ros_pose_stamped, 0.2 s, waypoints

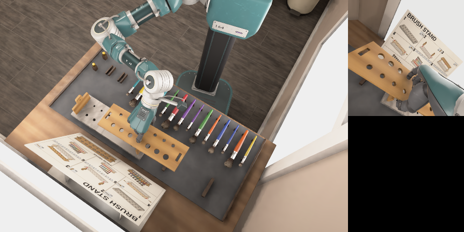R 561 -161 144, 2 0 -100, 97 -25 2, 40, tips 15 9 124, 15 83 126, 7 44 63, -10 42 56, -22 42 51. Base. Camera 849 -14 1083, -37 -7 -92, -31 95 6
pose: {position: {x: 0.5610, y: -0.1611, z: 0.1437}, orientation: {x: 0.791, y: 0.611, z: 0.010, w: 0.006}}
gripper: {position: 0.0398}
thumb: {thumb_x: 0.0149, thumb_y: 0.0087, thumb_z: 0.1244}
index: {index_x: 0.0152, index_y: 0.0826, index_z: 0.1257}
middle: {middle_x: 0.0065, middle_y: 0.0445, middle_z: 0.0628}
ring: {ring_x: -0.0097, ring_y: 0.0423, ring_z: 0.0563}
little: {little_x: -0.0218, little_y: 0.0418, little_z: 0.0512}
base: {forward: 0.0000, left: 0.0000, turn_left: 0.000}

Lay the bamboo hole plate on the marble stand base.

pose: {position: {x: 0.5447, y: -0.2084, z: 0.1437}, orientation: {x: 0.794, y: 0.608, z: 0.009, w: 0.003}}
gripper: {position: 0.0253}
thumb: {thumb_x: 0.0160, thumb_y: 0.0176, thumb_z: 0.1246}
index: {index_x: 0.0159, index_y: 0.0751, index_z: 0.1252}
ring: {ring_x: -0.0098, ring_y: 0.0425, ring_z: 0.0560}
little: {little_x: -0.0212, little_y: 0.0409, little_z: 0.0510}
